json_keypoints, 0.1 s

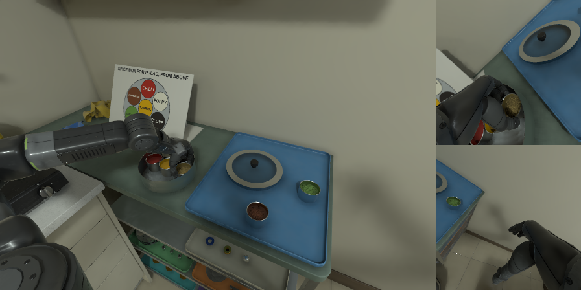R 404 -206 233, 0 0 -100, 100 0 0, 96, tips 15 -12 123, 21 106 124, 4 106 125, -13 107 122, -28 104 102. L 409 423 49, 0 0 -100, -100 -7 0, 38, tips 15 -9 124, 15 -79 125, 6 -45 62, -10 -43 56, -22 -42 51. Base. Camera 84 51 498, 65 46 -60, 56 -83 -2
{"right": {"points": [404.6, -205.7, 353.3, 346.4, -206.0, 233.4, 462.4, -205.9, 233.3], "thumb": [15.0, -12.1, 123.1], "index": [21.1, 105.7, 124.2], "middle": [4.0, 106.3, 125.3], "ring": [-12.5, 106.7, 121.6], "little": [-28.1, 104.4, 102.2]}, "left": {"points": [408.3, 422.5, 169.1, 379.8, 421.0, 49.0, 437.8, 424.9, 49.3], "thumb": [14.6, -9.0, 124.4], "index": [14.5, -79.0, 125.4], "middle": [6.2, -45.2, 62.2], "ring": [-10.4, -42.5, 55.8], "little": [-22.1, -42.2, 50.6]}, "base": [0.0, 0.0, 0.000]}

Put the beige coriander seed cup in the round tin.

{"right": {"points": [404.3, -205.7, 353.4, 346.3, -206.0, 233.5, 462.3, -205.9, 233.4], "thumb": [14.9, -12.0, 123.1]}, "left": {"points": [411.9, 412.7, 195.2, 380.3, 411.5, 75.1, 444.5, 414.6, 75.4], "thumb": [14.6, -4.0, 124.4], "index": [14.5, -86.0, 125.4], "middle": [6.2, -44.2, 64.2], "ring": [-10.4, -41.5, 57.8], "little": [-21.5, -41.7, 50.9]}}
